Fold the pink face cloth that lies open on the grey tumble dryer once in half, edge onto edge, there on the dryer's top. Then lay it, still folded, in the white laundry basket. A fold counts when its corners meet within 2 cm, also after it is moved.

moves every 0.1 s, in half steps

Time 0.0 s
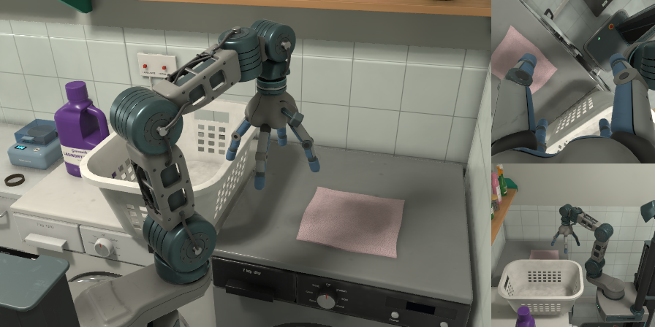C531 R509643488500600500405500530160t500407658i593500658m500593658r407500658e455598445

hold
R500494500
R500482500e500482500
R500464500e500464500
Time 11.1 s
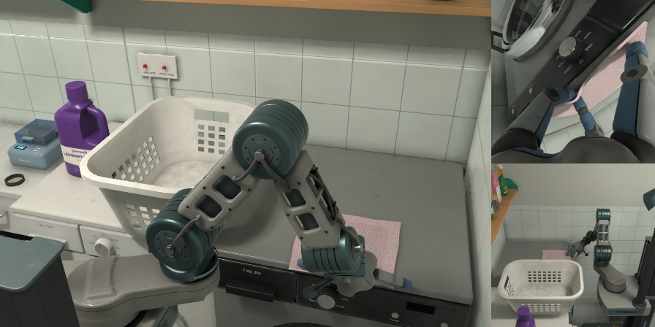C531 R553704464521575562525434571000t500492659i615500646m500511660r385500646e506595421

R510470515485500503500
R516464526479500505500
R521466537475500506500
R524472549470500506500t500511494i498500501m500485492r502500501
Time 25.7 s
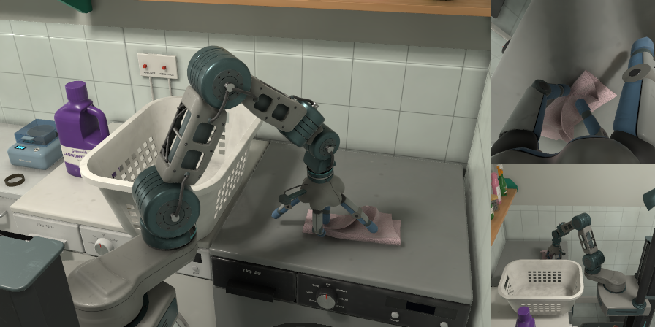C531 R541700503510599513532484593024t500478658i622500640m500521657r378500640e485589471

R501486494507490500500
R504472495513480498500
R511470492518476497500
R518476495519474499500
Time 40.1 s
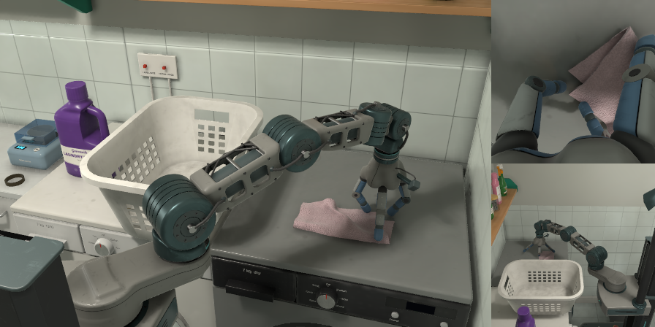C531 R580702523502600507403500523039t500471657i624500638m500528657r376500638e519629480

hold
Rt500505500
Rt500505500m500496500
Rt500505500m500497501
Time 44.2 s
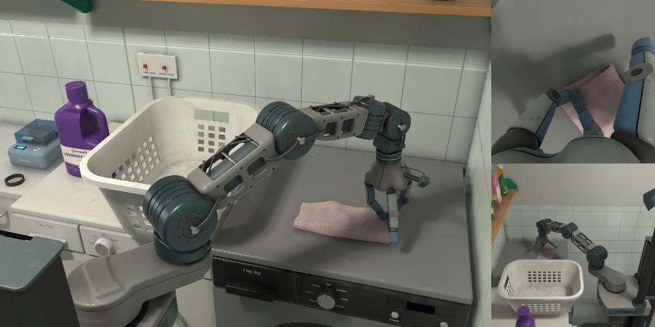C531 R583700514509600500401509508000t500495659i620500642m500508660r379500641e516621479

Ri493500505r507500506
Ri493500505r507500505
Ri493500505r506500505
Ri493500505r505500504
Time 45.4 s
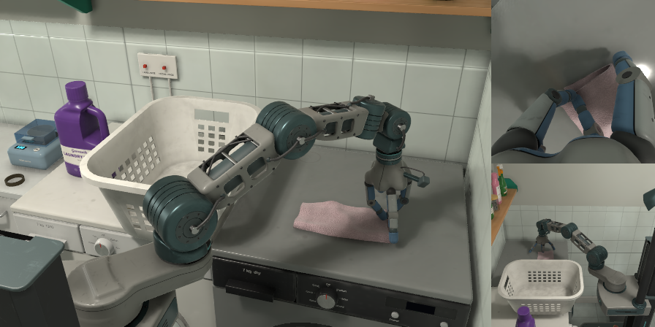C531 R583700514509600500401509508000t500495658i598500655m500508660r393500651e516621479

Rr503500502
Rr502500501
Rr502500501
hold
Rr502500501
Rr502500501
Rr502500501
Rr502500501
Rr502500501
Rr502500501
hold
Rr502500501
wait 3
Rr501500500
hold
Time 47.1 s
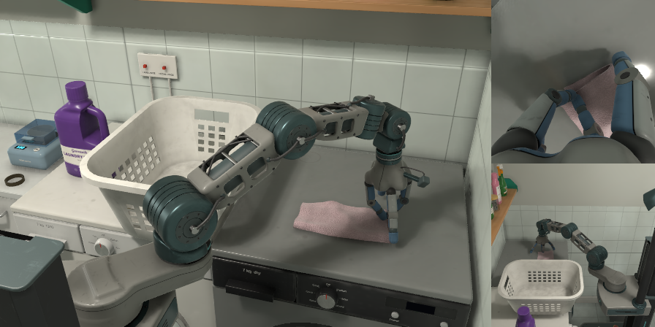C531 R583700514509600500401509508000t500495658i597500656m500508660r401500655e516621479

Rr501500500
Rr501500500
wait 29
R501494504504504502500t500512492i503500498m500479486r497500499
R499486508505508504500t500496497i514500492m500497494r486500493
R498486511506510505500t500483500i522500486m500516498r482500489
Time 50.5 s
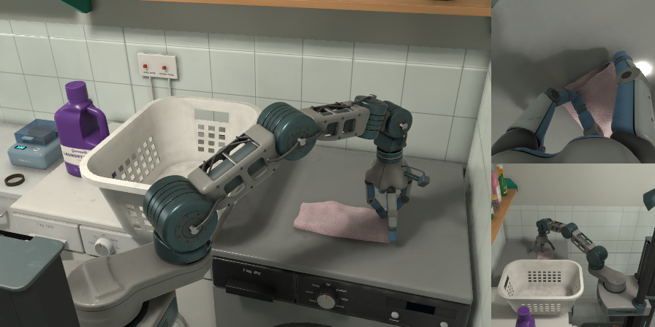C531 R583698515507600501401507511000t500494658i601500654m500508659r398500654e516622479

R497488517506510505500t500478500m500522500r479500485
R497492517506510505500t500481501i513500490m500520501r485500488
R497496517508510504500i509500493r490500492
R498498518508510504500
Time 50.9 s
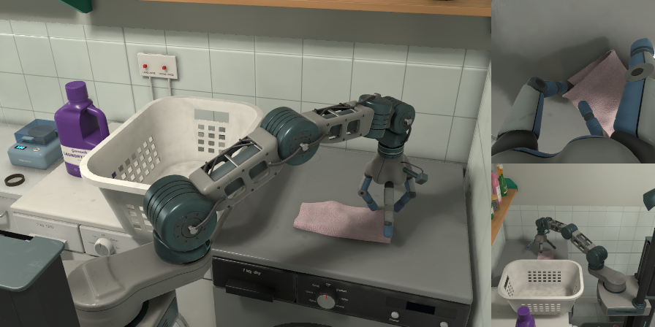C531 R582696519504600506402503519037t500472658i621500641m500528658r378500640e518624478

R497500519506510505500
R496502522506510505500
R495504513505510504500e521556488
Re513538491
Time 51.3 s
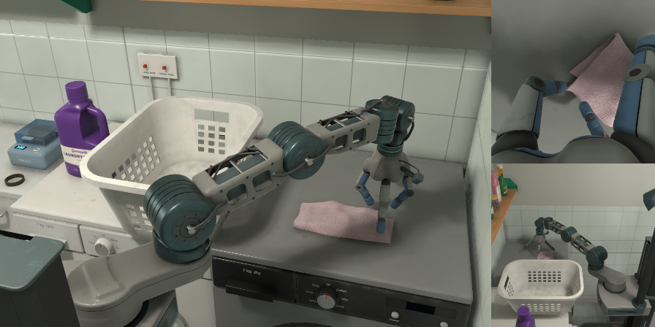C531 R581697523502600509403500526039t500471658i624500638m500529658r376500638e521634477

hold
hold
hold
hold
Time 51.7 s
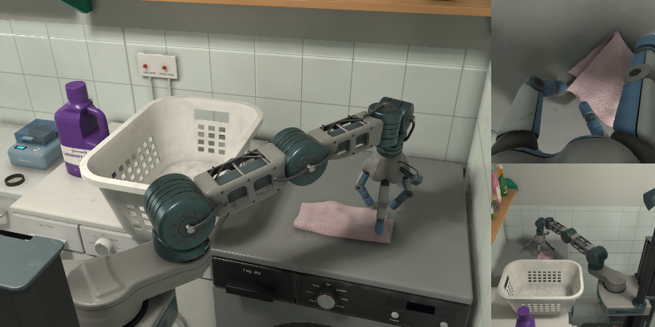C531 R581697523502600510404499527039t500471658i624500638m500529658r376500638e522635477

hold
R495512506
R494528509
R495532506
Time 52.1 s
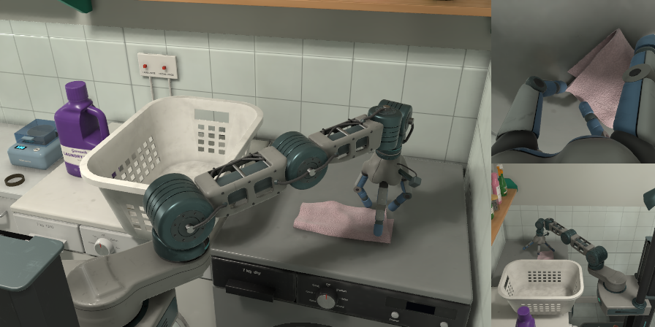C531 R580699523501600510404499526039t500471658i624500638m500529658r376500638e522639478

R498524501
R499512498
hold
hold
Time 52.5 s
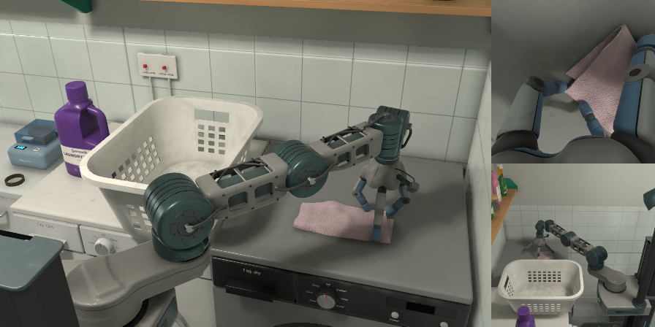C531 R580702524501599510404499527038t500471658i624500638m500529657r376500638e522643478

R500504500
Rt500506500m500496501
hold
Rm500496500
Rt500506500m500495500
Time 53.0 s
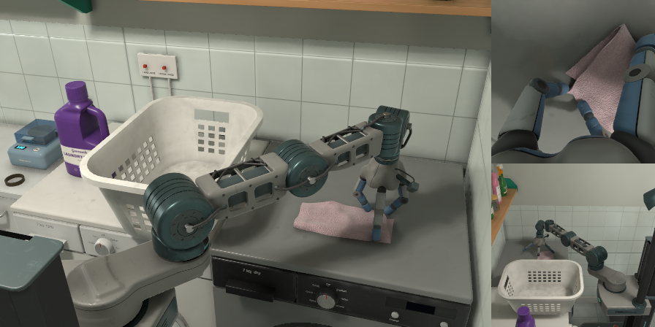C531 R580702524501599510404499527030t500476658i624500638m500525658r376500638e522643478

Rt500506500m500495500
Rt500506499m500495500
Rt500506499m500495500
Rt500506500m500496500
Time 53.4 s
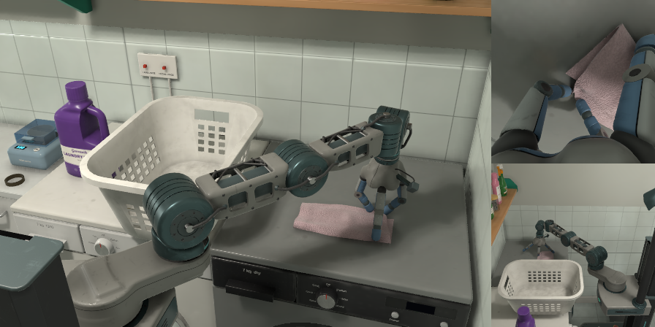C531 R580702524501599510404499527018t500483657i624500638m500520657r376500638e523643478

Rm500496500
Rt500505500m500496500
Rt500506500m500496501
Rm500496501
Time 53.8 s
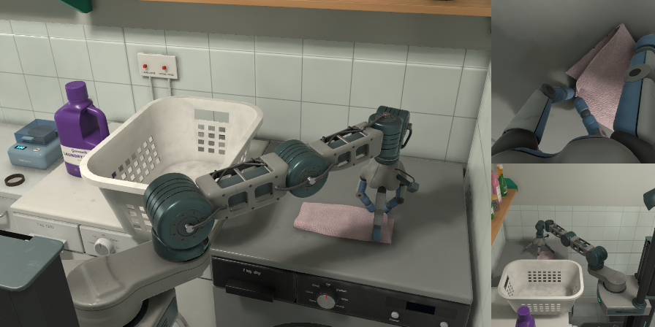C531 R580702524501599510404499527006t500490658i624500638m500515657r376500638e523643478

Rt500505500m500496501
Rt500506499m500495500
Rt500506500m500499500
Rt500505497m500493497
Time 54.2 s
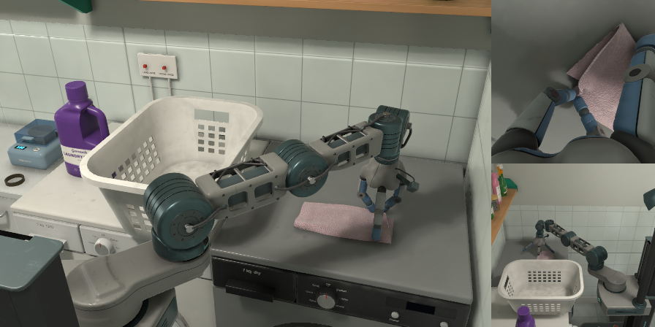C531 R580702524501599510404499527000t500494659i624500638m500513658r376500638e522643478

R502506499500500500500t500510494i497500503m500484492r503500503
Rt500514491i493500506m500477487r507500506
Rt500514492i493500506m500477487r507500506
Ri493500506r507500506
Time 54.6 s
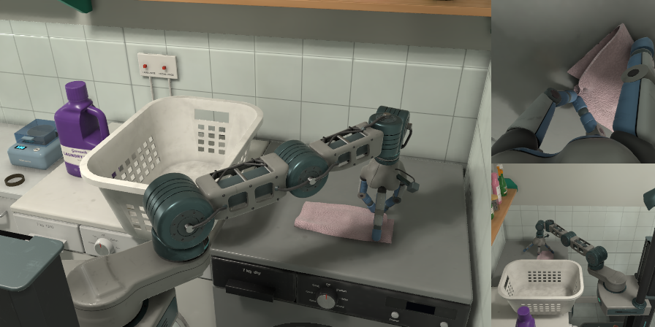C531 R580702524501599510404499526000t500497657i619500642m500510657r381500642e523643477

Rt500513492i493500505r507500505
Ri493500505r507500505
Ri493500505m500479487r507500505
Ri493500505r507500505
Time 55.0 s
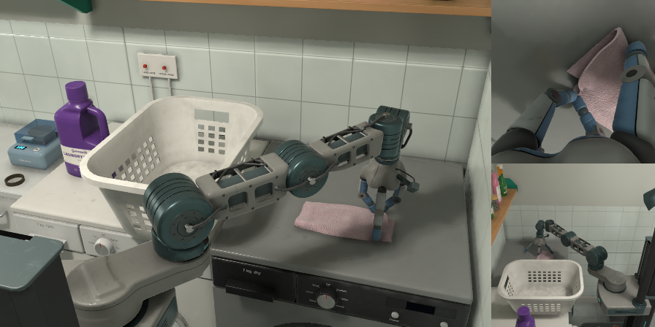C531 R580702524501599510404499527000t500497657i614500646m500510657r389500648e523643477

R501504502i493500505r507500505
R498496501499498498500i493500505r505500503
R497486500495498496500i493500505r501500500
R496478498494498495500i494500504r498500499
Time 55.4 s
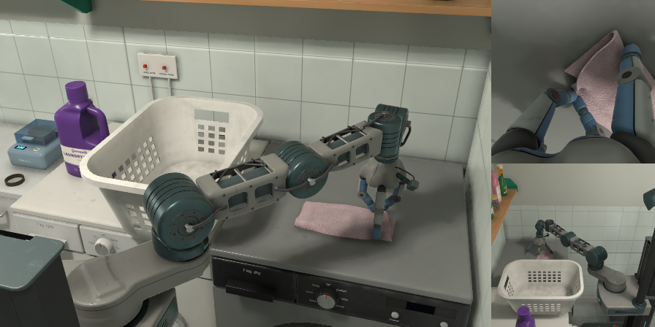C531 R580701523503600508403500526000t500497657i609500650m500510657r395500653e522644478

R495476496494498495500i498500501r501500500
R499486496i501500500r503500502
Ri499500500r501500501
R500500500r502500501
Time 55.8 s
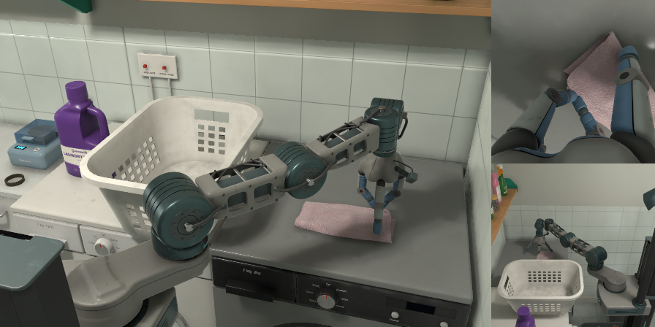C531 R579698523505600505403504525000t500497657i607500651m500510657r396500653e522645479

Ri499500500r500500499
Ri496500502r498500499
Ri495500503r501500500
R497490500t500510493i497500501m500482489r499500500
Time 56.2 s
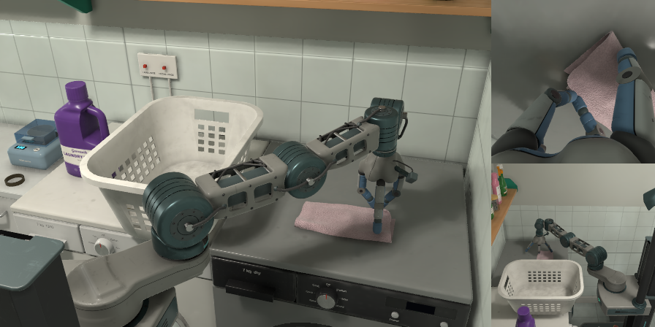C531 R579698523505600505403503525000t500497657i603500653m500510657r395500652e522644479

R496476498t500496498i508500495m500497495r492500495
R495466496t500479501i518500488m500513499r484500489
R493466497t500479501i520500486m500520501
R496474498t500480501
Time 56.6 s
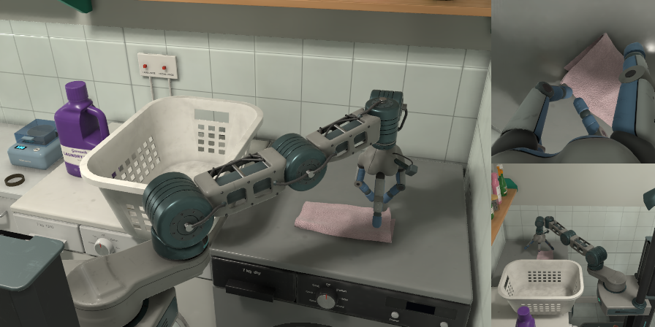C531 R578692522505600505403504525018t500481657i616500645m500518656r384500645e522639478

R497488500i508500493r494500495
Rt500495500r495500495
hold
hold
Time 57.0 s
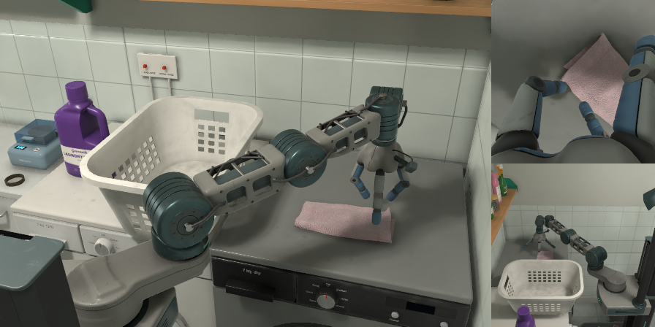C531 R578690522505600505403503525039t500471657i624500638m500529658r377500639e521637478

hold
R499498506503498500500r499500499
R498498514506496501500
R496496525508494501500
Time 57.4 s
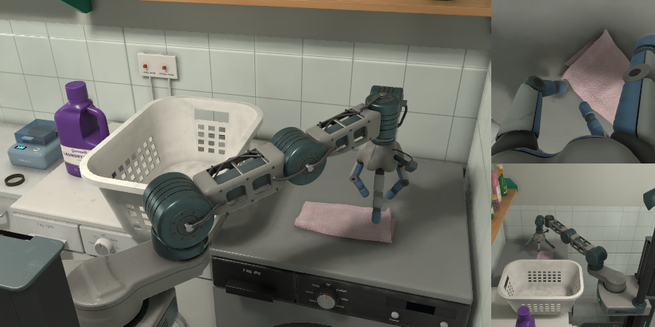C531 R578690524504600508403502523040t500471657i624500638m500529658r376500638e521636478

R496496532511492502500
R496494537513490501500e485452496
R497494534515490497500e485444496
R500496527514490492500e483442493
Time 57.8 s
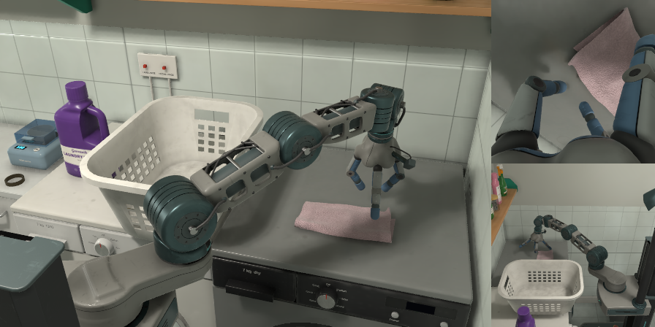C531 R577689531503599516401500517040t500471657i624500638m500529658r376500638e519626478

R501498519512488489500e477442492
R503500505507488485500e473442492
R503500490502488482500
R501502477497488478500
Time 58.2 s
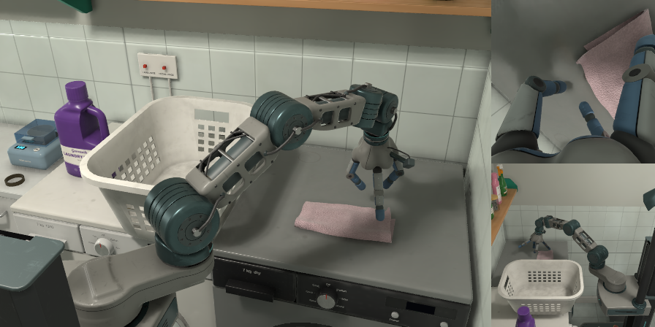C531 R577689532513597522401511507040t500471657i624500638m500529658r376500638e513614476

R500504466494488477500
R499504460490488478500
R500504458489490481500
R499502464490492485500
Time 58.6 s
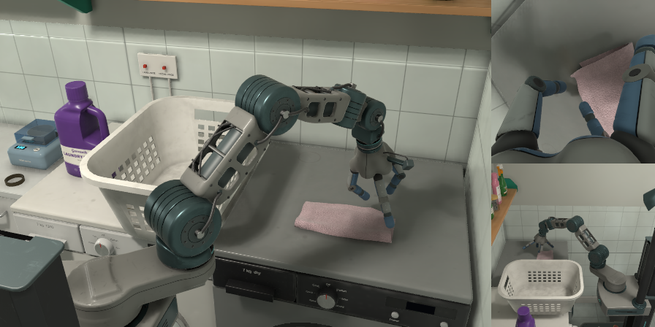C531 R578690525524595518403525499040t500471657i624500638m500530658r376500638e507605473

R498500472490494490500
R499500484494496495500
R498500494498498497500
hold
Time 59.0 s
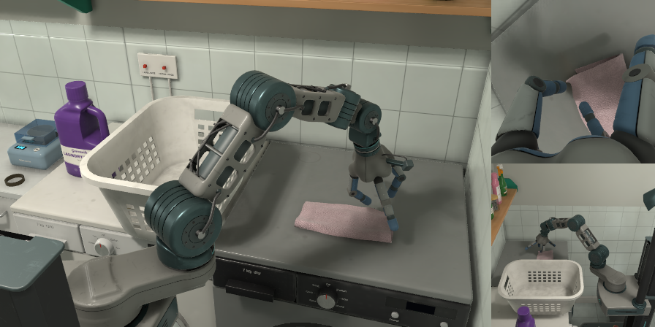C531 R578690520529594515405530494040t500471657i624500638m500530658r376500638e504602472

hold
hold
hold
R501502502498500501500t500501500m500498500
R513508505495502503500t500511500m500489500
